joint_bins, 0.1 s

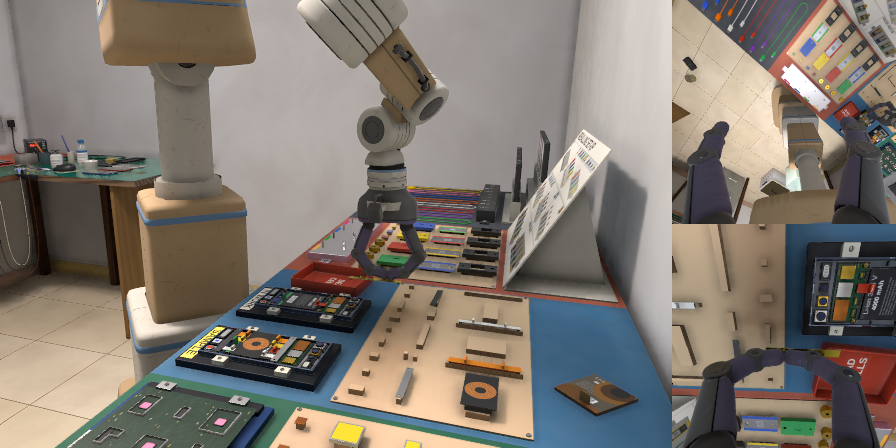R joints 20 52 -56 99 -64 -42 -20, 239 -363 844, 2 -4 -100, -70 71 -4, 0, tips 0 -8 130, 0 7 130. L joints 133 1 -116 81 -73 46 -103, 397 99 1287, 0 0 -100, 0 -100 0, 126, tips 0 75 146, 0 -74 147. Torso joints 685. Base. Camera -168 -1044 1145, 41 88 -26, 91 -42 0

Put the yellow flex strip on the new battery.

117 134 125 141 139 124 126 0 128 128 128 128 128 128 128 128 128 128 128 128 128 255 128 128 128 128 128 128 128 128 128 128
